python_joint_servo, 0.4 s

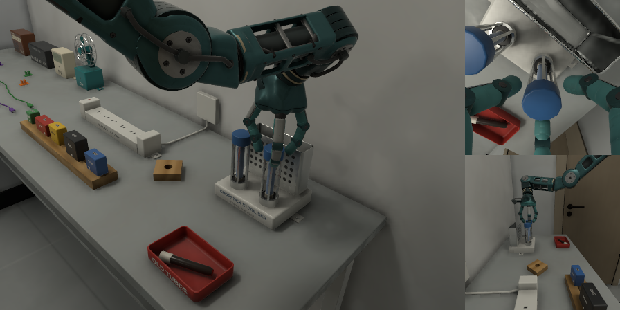R joints -26 41 55 39 -111 74, 486 273 997, 0 0 -100, 79 -61 0, 51, tips 0 -34 153, 29 17 153, -29 17 153. Torso joints 832. Base. Camera 355 -341 1352, 7 86 -51, 100 -6 4
arm.servo_j([-0.461, 0.724, 0.956, 0.672, -1.939, 1.288])
arm.gripper.move(0.051)
arm.move_thumb(0.000, -0.034, 0.153)
arm.move_index(0.029, 0.017, 0.153)
arm.move_middle(-0.029, 0.017, 0.153)
torso.move(0.832)
base.move(0.000, 0.000, 0.000)

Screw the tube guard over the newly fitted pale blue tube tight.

arm.servo_j([-0.458, 0.708, 0.985, 0.683, -1.922, 1.336])
arm.gripper.move(0.022)
arm.move_thumb(0.000, -0.026, 0.152)
arm.move_index(0.022, 0.013, 0.152)
arm.move_middle(-0.022, 0.013, 0.152)
